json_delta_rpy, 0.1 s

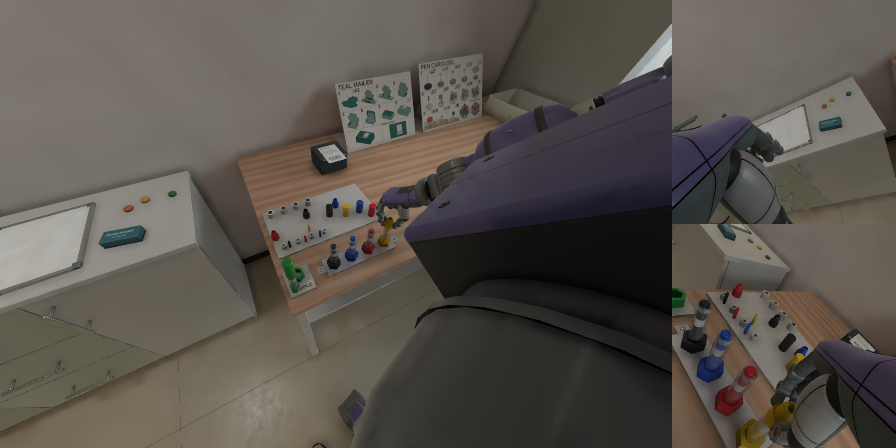R 285 -448 97, 0 0 -100, 99 13 0, 15, tips 13 31 124, 24 61 125, 6 61 125, -10 43 56. L 446 265 445, 0 0 -100, -100 0 0, 96, tips 15 12 123, 21 -106 124, 4 -106 125, -13 -107 122. Base. Head -45 50. Camera 104 -54 576, 45 -45 -77, -71 -71 0

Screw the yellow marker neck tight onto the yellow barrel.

{"right": {"position": {"x": 0.1, "y": -0.3, "z": -0.1}, "rotation": {"roll": 0.1, "pitch": 0.1, "yaw": -5.5}, "grip": 0.00}}
